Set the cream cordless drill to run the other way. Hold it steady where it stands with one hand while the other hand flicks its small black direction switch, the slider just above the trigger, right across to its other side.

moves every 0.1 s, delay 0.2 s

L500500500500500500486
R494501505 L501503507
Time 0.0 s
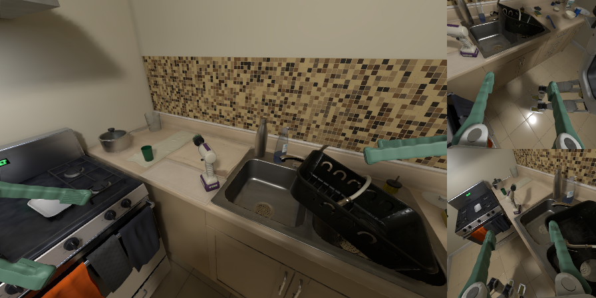C530 R586549330440551561577518561124e669533220 L442564291573564525533500405124e342548221

R484503514 L504507518500499499472
R474506524 L506513532500497498500
R466507531 L506517543501496498475
R464507532 L505518546501496498500
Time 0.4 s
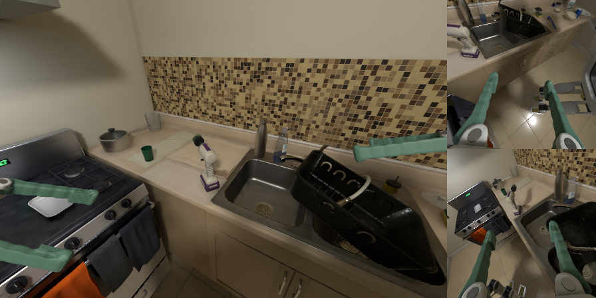C530 R581550334440551561577518561124e669533225 L443566296573563526533499406101e343549224

R465506529499500500500 L503517545502496498500
R467505525499500499500 L502516542502496498486
R469506522 L502515540502496498500
R470506522499501499500 L501515541502495498480
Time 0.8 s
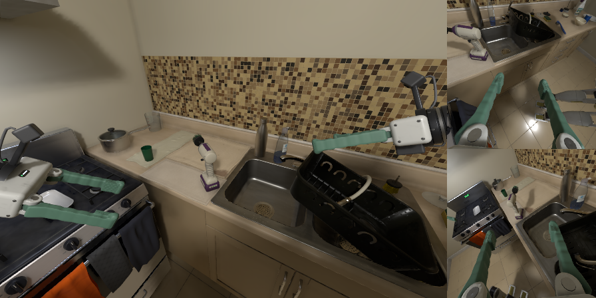C530 R566553347439552560577519561124e670534253 L445573315574561530538499408080e347554235

R468507523499502499500e473521569 L500517543502494497500
R465508524499502499500 L500518546502494497480
R461508524498502498500 L500518547502494497500
R459510524497502498500e459501556 L500518548502494497480e515508520
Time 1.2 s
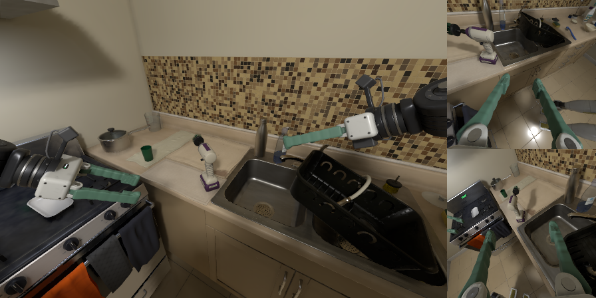C530 R553556356441554560578519560124e661544282 L445580333574557536544499410053e352558243

R459512524497503498500e462489544 L500519548502494497500
R459512523497503497500e463481538 L501518548502494497480
R458514523497503497500e461477534 L503519547502494497500
R457515523497504497500e459476531 L504518547502493496480
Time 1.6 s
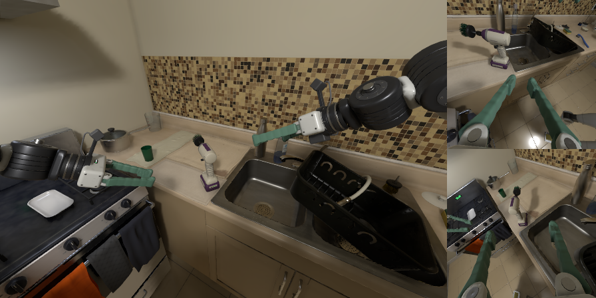C530 R535560367444558559580519557124e644545306 L446588353574553542550499413025e359563253

R457517524496505497500e455479530 L505518547502493496500
R457520524495505497500e454484528 L507519547503494497500
R458524524495505497500e449492526 L511521545502494497500
R459524524495505497500e449496523 L514518545502493497500
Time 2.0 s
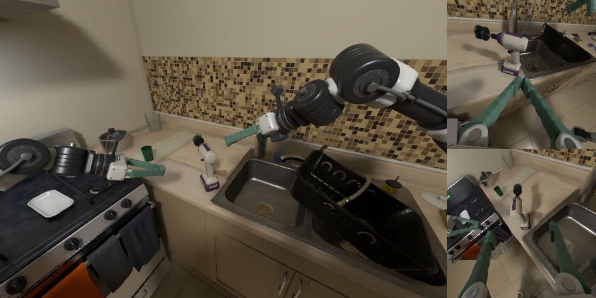C530 R516567377451565558584518551124e626535320 L448596373573548549557497418000e369566263

R461530524494506497500 L518520543502493497500
R465531524494506497500 L520519541502494497500
R472528521496505497500 L519517532502495498500
R481521516497503498500 L517511524502496499500
